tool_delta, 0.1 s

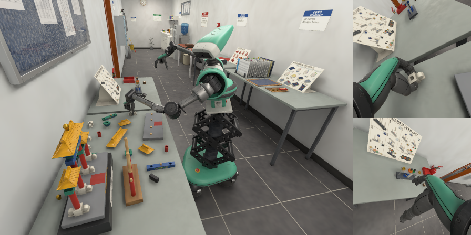R -130 387 1611, -1 100 0, -94 -1 34, 96, tips 15 -12 123, 24 105 124, 6 106 125, -10 40 66, -22 39 59. L -335 650 1191, 0 100 0, 43 0 -90, 23, tips 15 -29 124, 24 -67 125, 6 -67 125, -10 -40 59, -21 -40 53. Base. Camera 672, 2 50 87, 100 -3 0

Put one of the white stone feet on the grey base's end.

R500500500t500500500i499500500m500500500r500500500l500500500 L504503483500500500485t502483495i499508497m500507498r500499498l500500499
